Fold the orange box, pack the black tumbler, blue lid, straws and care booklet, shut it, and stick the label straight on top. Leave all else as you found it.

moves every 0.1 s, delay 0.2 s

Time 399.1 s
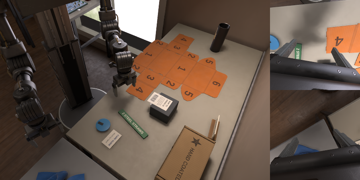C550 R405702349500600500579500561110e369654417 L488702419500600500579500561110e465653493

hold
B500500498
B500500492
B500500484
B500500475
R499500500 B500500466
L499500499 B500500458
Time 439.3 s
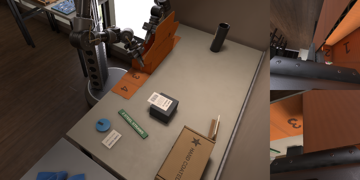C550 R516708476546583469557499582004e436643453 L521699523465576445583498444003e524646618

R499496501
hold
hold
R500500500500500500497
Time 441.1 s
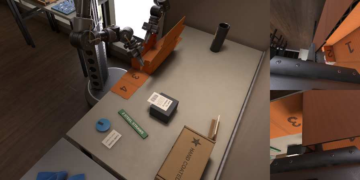C550 R515707476546583468557500582003e436643453 L521699523465576444582496443003e524646619

hold
R500508499499500500500
hold
hold
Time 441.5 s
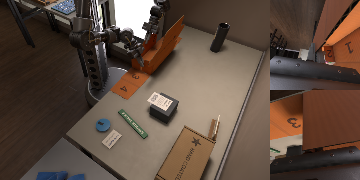C550 R516708476546583469557499582003e436643453 L521699523465576445582497443003e524646618

R502503498499500500517e503500498
R504499495e505498494
R512491490
R518485487
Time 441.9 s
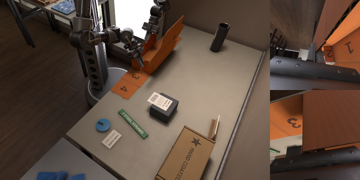C550 R516708476545584469557500582017e436643452 L521699523465576445583497444003e524646618

R522481486
R521482487
R513488492500499500500
hold
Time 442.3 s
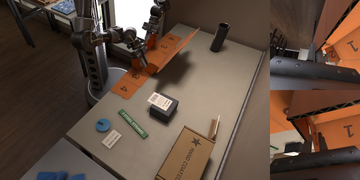C550 R522703471546583468557500582020e439641448 L521699523465575444582496443003e524646619

R500499500
R500500500500500500480
hold
hold
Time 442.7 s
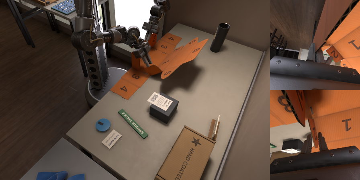C550 R525700469546583469556500583020e440640447 L521699523465575444582496443003e524646619

hold
hold
hold
hold
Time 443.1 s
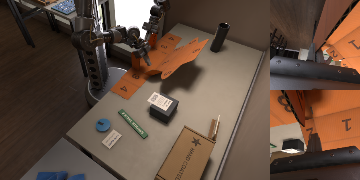C550 R525700469546583469556500583000e440640447 L521699523465575444582496443003e524646619

hold
R502499498502497499534e487494495
R502497496505495499500
R499496493506493499500e475486488
R498496493506493499500e484484485
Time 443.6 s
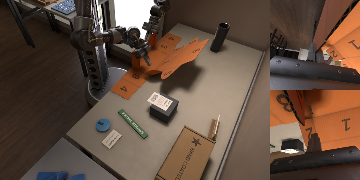C550 R526700468547583471554499584002e438639446 L521699523465575444582496443003e524646619

R498496493506492500500e493482481
R500495491510489500500e495478478
R499493487513485499500e498470470
R498491484516482500500e501463465
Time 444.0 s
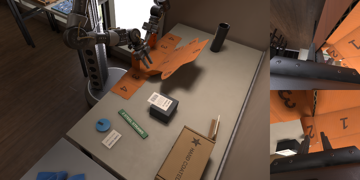C550 R525698466550584481547492588034e431633441 L521699523465575444582496443003e524646619

R497490483516482500500e505460466
R498489483516482500500
R498489484516482499500
R500491487513484499500
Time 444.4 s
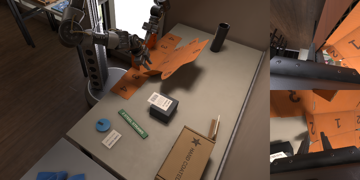C550 R525695459552585512524472593034e431620429 L521699523465575444582496443003e524646619

R501496491510488499500
R505505498506493499500
R508512502
R511517505
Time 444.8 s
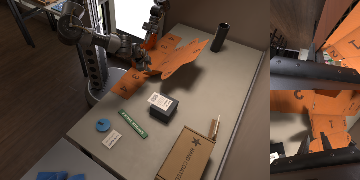C550 R525692455549580534507457590034e434611422 L521699523465575444582496443003e524646619

R512519506
R512520507
R512520506500500500497
R508514504500500501496
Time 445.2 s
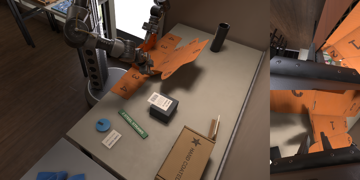C550 R529699456548579538504455589034e438617425 L521699523465575444582496443003e524646619

R504506502
hold
R499500500500501500497
hold
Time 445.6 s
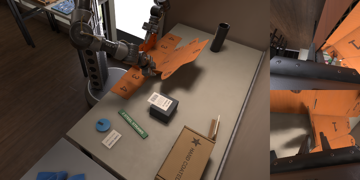C550 R532704458548579538504455589030e442622428 L521699523465575444582496443003e524646619

R500500500500500500497
hold
R501500500500500500497
R500500500
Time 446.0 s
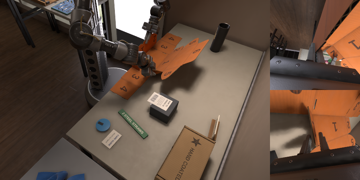C550 R532704458548579538505455589024e442622428 L521699523465575444582496443003e524646619

R500500500500500500497
hold
R500499500500500500497
hold
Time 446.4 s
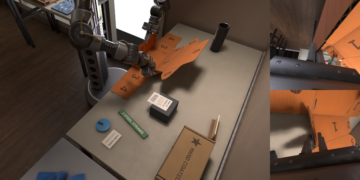C550 R532704458548579538505455589018e442622428 L521699523465575444582496443003e524646619

R500500500500500500497
hold
R500500501500500500497
hold
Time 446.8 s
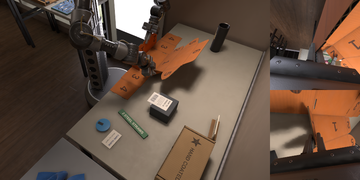C550 R532703458548579538505455589012e442622428 L521699523465575444582496443003e524646619

R500500500500500500497
hold
R500500500499500500500
R495498504492502499500
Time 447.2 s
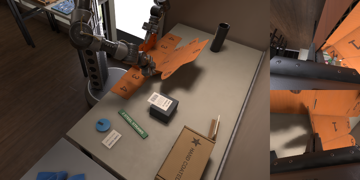C550 R532703458548579538505455589003e442622428 L521699523465575444582496443003e524646619

R489496510484505498500
R484495515480508498496
R483496517480509498500
R482500518481510499500
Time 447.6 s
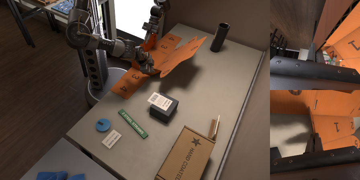C550 R530702460551582524509467594003e438622429 L521699523465575445582497443003e524646619

R482502518483511499508
R482505520485512499500
R482508520487513498500e469541565
R485509516491515501508e478543572
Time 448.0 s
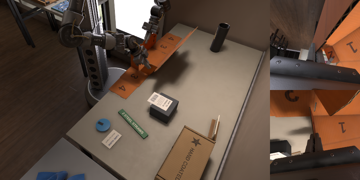C550 R525701465557582497524487596003e427629438 L520699523464576446582498442003e524646618

R489509513496517506500e495537564
R496505507499513506500
R499504503500507504500
hold
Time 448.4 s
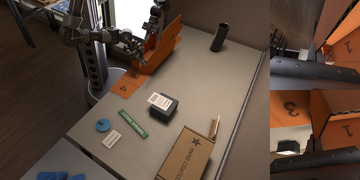C550 R519703472552582474546499589003e419643462 L520699523465576445582496443003e524646618

R500502500
R500502500500500501508
hold
hold
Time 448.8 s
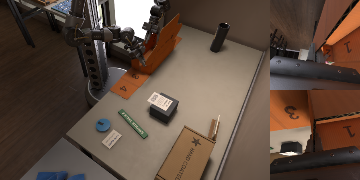C550 R519704472550582473548499587003e420646467 L521699523465576445582496443003e524646618

R502501502500495500517
R503501505500490501521
R502501505500491501500
hold
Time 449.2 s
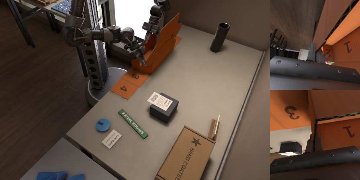C550 R519704472550583474547500588003e420646466 L521699523465576445582496443003e524646619

hold
hold
R498502503500499500500
R495505505
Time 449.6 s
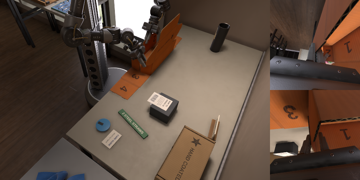C550 R519704474551583478540500592024e420644463 L521699523465576445582496443003e524646619

R492507505500501500500
R492506504500504500500
R494504503500504500500
hold
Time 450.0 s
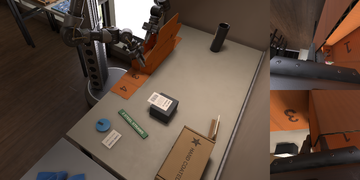C550 R517706475551583477541500591024e419644464 L521699523465576445582496443003e524646618

hold
R500500500500500500497
hold
hold
R500500500500500500497
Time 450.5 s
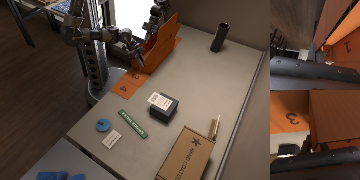C550 R516707476550583476543500590024e418645467 L521699523465576445582496443003e524646618

hold
R500500500500500500497
hold
R500500500500500500497
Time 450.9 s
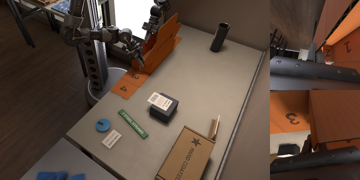C550 R516707476550583476543500590018e418645467 L521699523465576445582496443003e524646618

hold
R500500501500500500497
hold
R500500501500500500497
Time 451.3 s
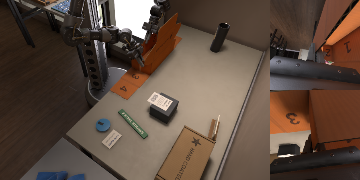C550 R516707475550583476543500590013e418645467 L521699523465576445582496443003e524646618

hold
hold
hold
hold
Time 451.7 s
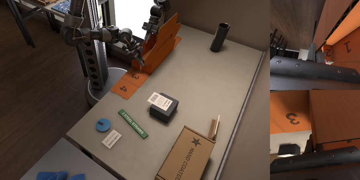C550 R516707475550583475544500590006e418646468 L521699523465576445582496443003e524646618

R500501499501505500507
R500503498501511500500
R500505499500510500500
R500506500500506500507
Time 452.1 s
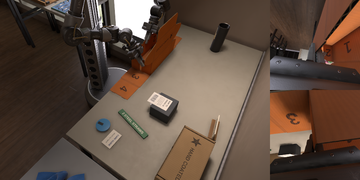C550 R516707475550583475544501590006e418646469 L521699523465576445582496443003e524646618

R499506500500503500500
R499507500500502500500
hold
R499506500500501500507
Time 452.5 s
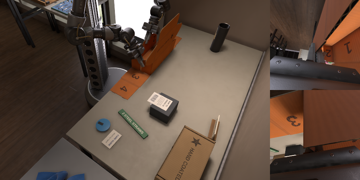C550 R517708475546583469555500583003e421649475 L521699523465576445582497443003e524646618

hold
R499505499
R499505499499500500500
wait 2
R498506500500500501500
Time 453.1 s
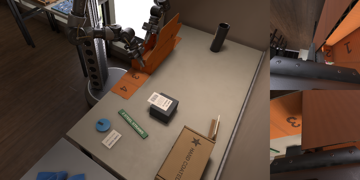C550 R516708475546583469556499583003e421650475 L521699523465576445582497443003e524646618

R497508500502500503500
R496509501503500505500
R496509501503500505500
hold
hold
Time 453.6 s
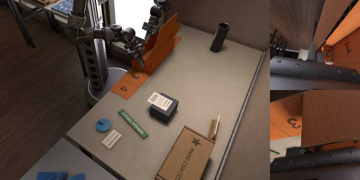C550 R516709476543586472556499583003e421649475 L521699523465576445582497443003e524646618

hold
R498506500500500501490 L500500500499500500527
hold
hold
hold
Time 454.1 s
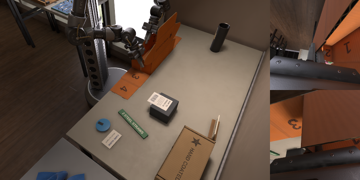C550 R516709476541587473557499582003e421649474 L521699523465576445582497443003e524646618

hold
hold
L504493504
L509482512e515493513
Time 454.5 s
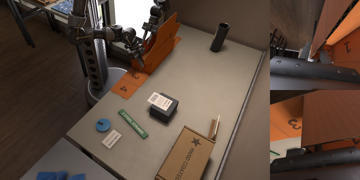C550 R516709476541587473557500582002e422649474 L521699523465576444582496443030e524646619

L514473519e527485521
L514470522e533480525
L515476520501496501470e525484525
L517489515501489501500
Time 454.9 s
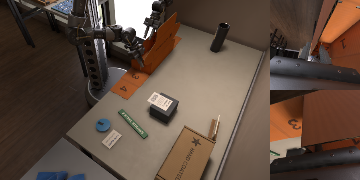C550 R515709476540587473557500582002e422649475 L523693527466576444583496444030e529644623

L519499510502483501500
L520503508502480501500
L520503508502479501500
L521503509502479500500
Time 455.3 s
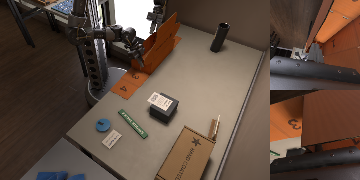C550 R515709476540587473557500582002e422650474 L531687535475577441591498458000e534641633

L520503509502480500500
L521503510502480500500
L521504510502479501500
L521503510502479501500
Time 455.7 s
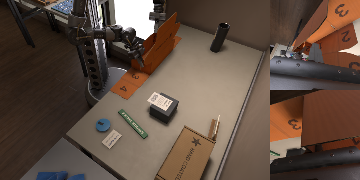C550 R515709476540587473557500582002e422650474 L538688538490578438598499482000e529643639

L520504510502479500500
L520504509502480500500
L520507507502482500500
L521510506502485500500
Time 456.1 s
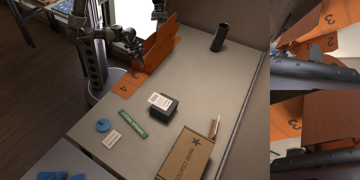C550 R515709476540588473557500582002e422650474 L547690542506580440599500511000e525645644

L523517503501494500500
L527525499500507500500
L531533496500516500500
L532537494500520500500
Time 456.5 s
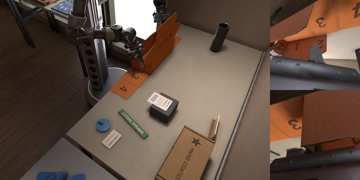C550 R515709476540588473557500582002e422650475 L555694545518581444595500530000e522647644

L529537492500520500500
L526534492500519500500
L525527491501516500500
L523519488501514500500
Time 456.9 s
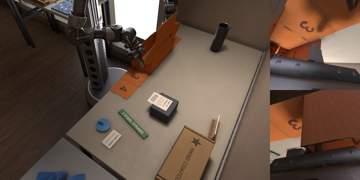C550 R515709476540588473557500582002e422650474 L568709542501581441600500502000e533641636

L521512485500512500500
L515507485501509500500
L508504486501505499500
L497502481501502499500
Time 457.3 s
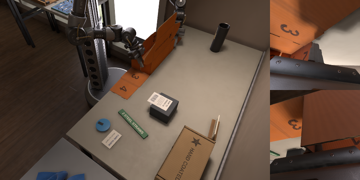C550 R515709476540588473557500582002e422650474 L577716537489580441598500482000e544631615

L490502477
L487502483
L489501495501498501500
R500505498499500499500 L487500508501495501500
